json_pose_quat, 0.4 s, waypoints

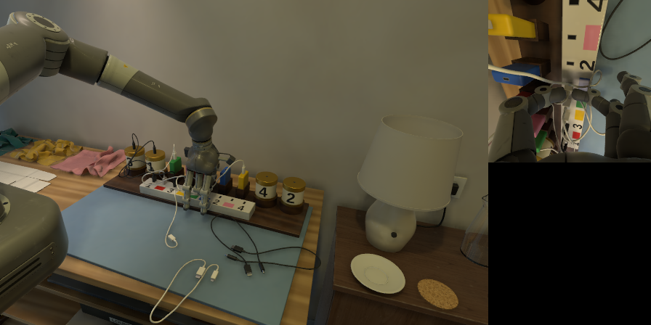R 707 -15 89, 20 3 -98, -98 -1 -20, 9, tips 0 -19 159, 30 94 176, 0 14 161, -30 95 176. Base. Camera -74 -423 627, 84 30 -45, 36 -93 4
{"arm": {"position": [0.707, -0.015, 0.089], "rotation": [0.081, -0.709, 0.697, -0.064], "gripper": 0.009, "thumb": [0.000, -0.019, 0.159], "index": [0.030, 0.094, 0.176], "middle": [0.000, 0.014, 0.161], "ring": [-0.030, 0.095, 0.176]}, "base": [0.000, 0.000, 0.000]}

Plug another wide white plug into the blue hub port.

{"arm": {"position": [0.708, -0.014, 0.074], "rotation": [0.086, -0.709, 0.696, -0.068], "gripper": 0.000, "thumb": [0.000, 0.006, 0.142], "index": [0.030, 0.095, 0.176], "middle": [0.000, -0.022, 0.133]}}
